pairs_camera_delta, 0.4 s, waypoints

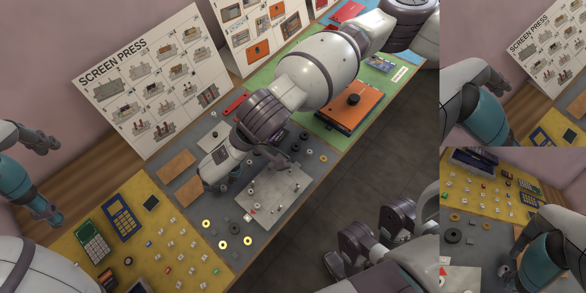R 7 102 624, 10 48 87, -94 34 -8, 14, tips 22 34 153, 23 82 155, 9 54 92. L -279 52 372, 10 47 88, 43 77 -47, 119, tips 21 14 152, 30 -130 154, 6 -130 154. Camera 648, -10 -47 -88

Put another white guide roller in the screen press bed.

R: position x=+3 y=+14 z=+27 rotation rx=+0.5 ry=+0.0 rz=-0.1 grip=-1 thumb thumb_x=+0 thumb_y=+0 thumb_z=+0 index index_x=+0 index_y=+0 index_z=+0 middle middle_x=+0 middle_y=+0 middle_z=+0 | L: position x=+0 y=+0 z=+0
